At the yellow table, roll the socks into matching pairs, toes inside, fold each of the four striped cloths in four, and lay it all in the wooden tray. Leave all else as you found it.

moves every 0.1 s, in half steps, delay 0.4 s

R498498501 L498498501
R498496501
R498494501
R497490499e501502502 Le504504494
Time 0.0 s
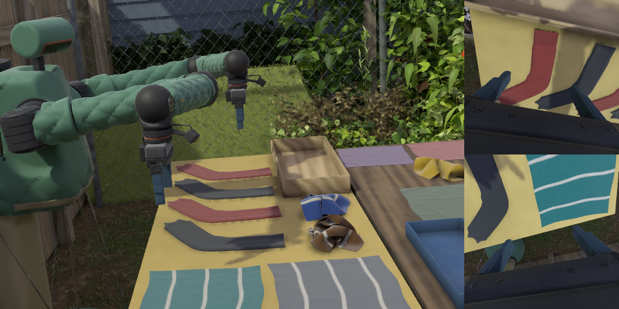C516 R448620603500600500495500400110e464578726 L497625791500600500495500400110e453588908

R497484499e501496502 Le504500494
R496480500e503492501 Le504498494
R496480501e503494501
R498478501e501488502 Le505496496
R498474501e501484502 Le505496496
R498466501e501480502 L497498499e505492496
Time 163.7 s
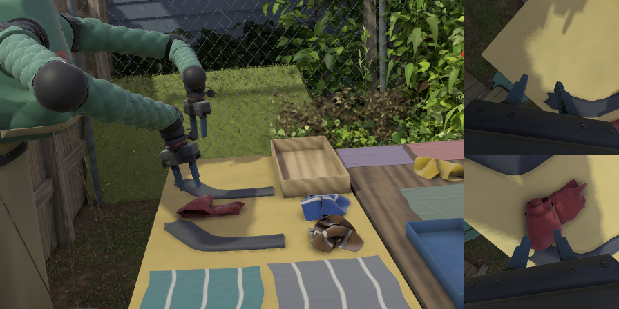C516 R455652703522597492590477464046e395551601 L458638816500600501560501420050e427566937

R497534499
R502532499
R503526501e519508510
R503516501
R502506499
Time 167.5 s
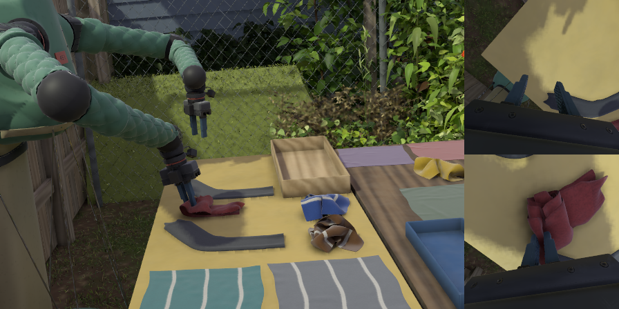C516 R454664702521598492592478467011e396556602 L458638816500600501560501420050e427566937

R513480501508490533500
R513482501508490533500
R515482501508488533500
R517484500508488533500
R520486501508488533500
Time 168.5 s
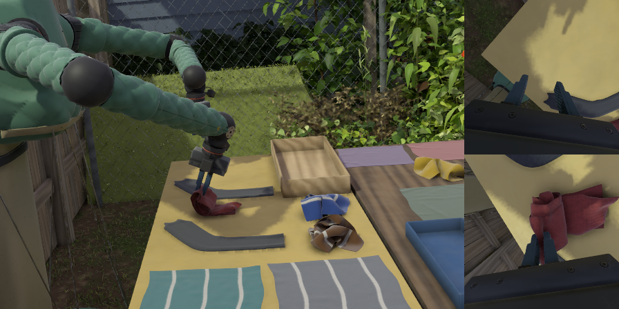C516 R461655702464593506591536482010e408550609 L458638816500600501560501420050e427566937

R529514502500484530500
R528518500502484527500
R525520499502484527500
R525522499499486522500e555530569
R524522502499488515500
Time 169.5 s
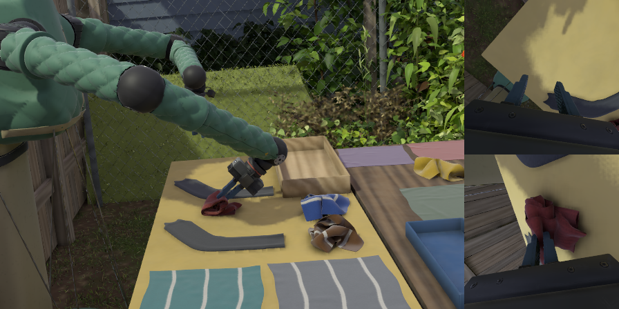C516 R477662702422562495562578504009e434561635 L458638816500600501560501420050e427566937

hold
hold
hold
R497498499
hold
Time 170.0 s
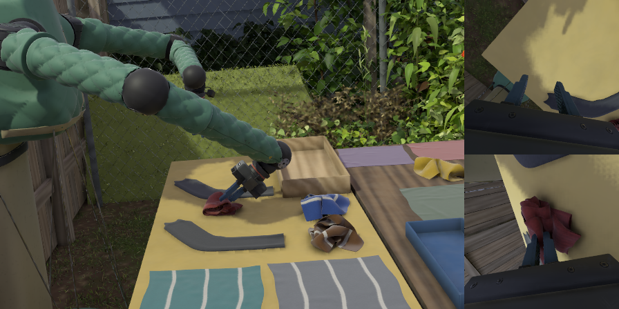C516 R478664702420560493560580506009e436563639 L458638816500600501560501420050e427566937

hold
R506496498499500498517
R517494500
R530490502500500496500
R536486504500500494500
R530480502500500487500
R518476502502502482500e507480502
R506470500501502474500e490470480
R499466498501504468500e479470465
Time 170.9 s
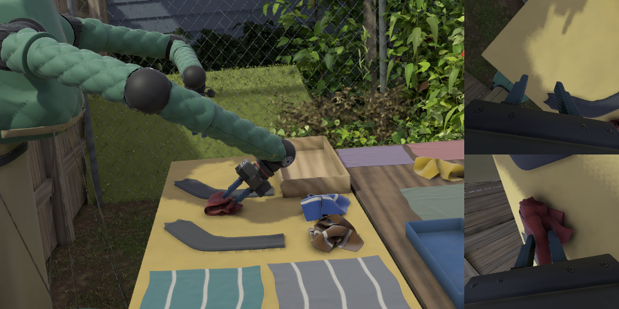C516 R482663702422562493562579505026e437563640 L458638816500600501560501420050e427566937

R497464499502506465500e472468459
R497468499502506465500e471474462
R500470500502506465500e469476462
R498478501502506465500
R496486500500506466500
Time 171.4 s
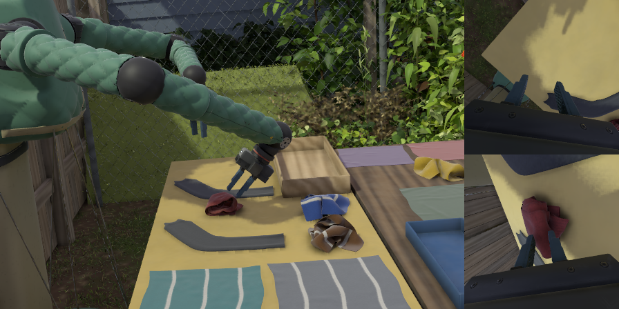C516 R486656702436577496577564504026e434555635 L458638816500600501560501420050e427566937

R490492502500506466500
R484496502499506464500
R477496502499506464500
R471498502500504466500e466492472
R469498503498504467500e467494474
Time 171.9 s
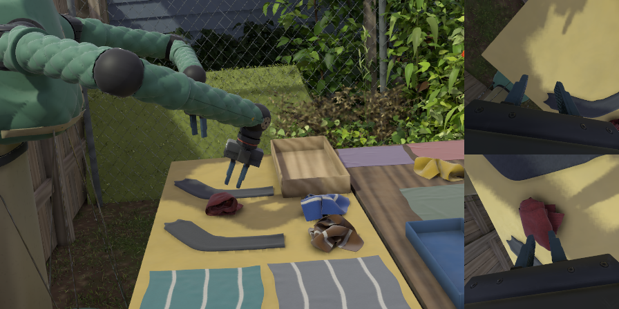C516 R486651702461592499592539501026e424548622 L458638816500600501560501420050e427566937

R474498503498504473500
R478498504499504481500
hold
hold
R498498501
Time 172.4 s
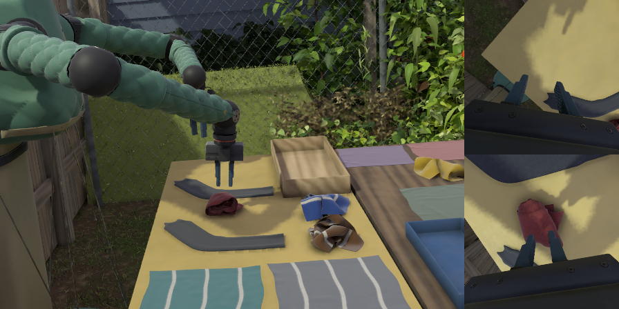C516 R480651703494600500600506496026e412545612 L458638816500600501560501420050e427566937

hold
hold
hold
R496496501
hold
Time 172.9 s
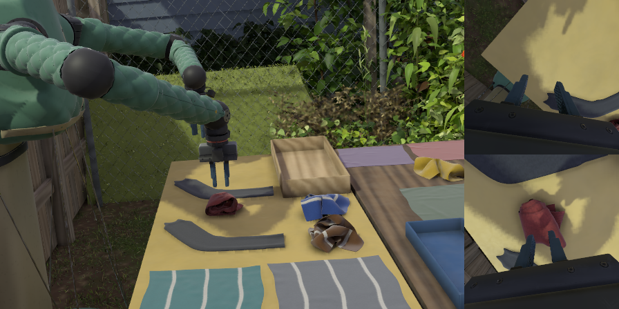C516 R478651703500600500600500495026e409545609 L458638816500600501560501420050e427566937

hold
R499496503
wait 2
R490502502500502496522
R482508503500502489500
R472514504499502485500
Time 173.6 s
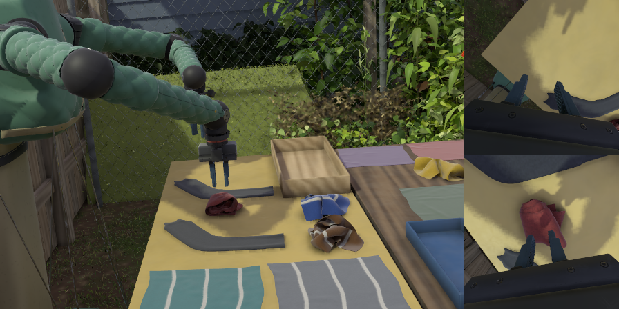C516 R478651703500600500600500495026e409545609 L458638816500600501560501420050e427566937

R470516507498504484500
R472520506497506482500
R476522505497506482500
R481522505499504481500
R487524505499504481500
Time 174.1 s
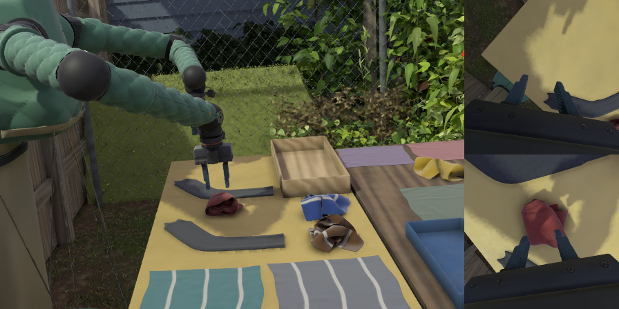C516 R475652703504600500600496494048e406547608 L458638816500600501560501420050e427566937

R491526503498504484500e504520505
R496526501498502488500e509516507
R498528501e512516510
R500526500
R503522501
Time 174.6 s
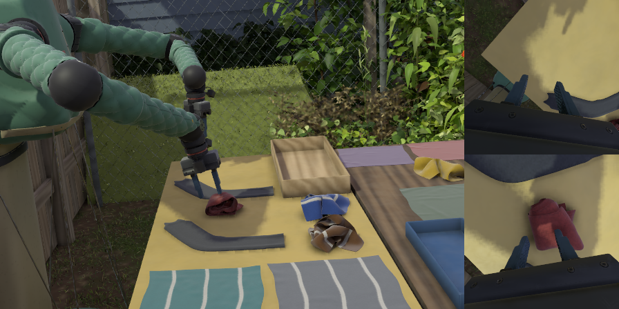C516 R469659705522598498597478489048e402552605 L458638816500600501560501420050e427566937

R503516501
hold
hold
hold
hold
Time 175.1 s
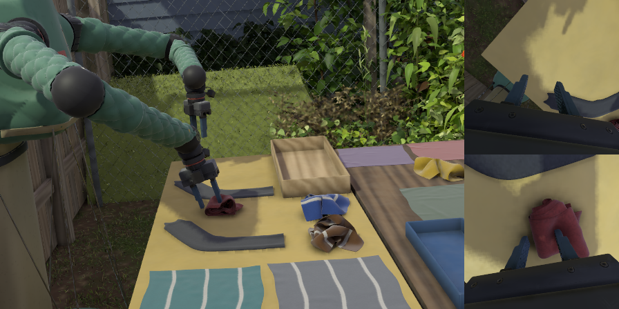C516 R469666704527596497596473489048e403555607 L458638816500600501560501420050e427566937

R498500501
hold
R500500500
R500500500
hold
R498500501
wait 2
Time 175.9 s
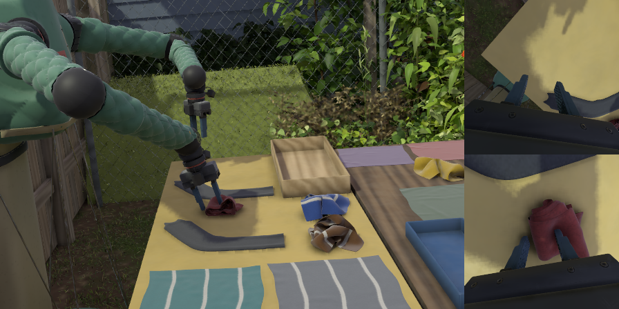C516 R470667704527596497595472489048e403556607 L458638816500600501560501420050e427566937

hold
R500500500499500496460
R502502499499502485460
R502500499497502480460
R498500501498500488462
hold
R498502501500500500500
hold
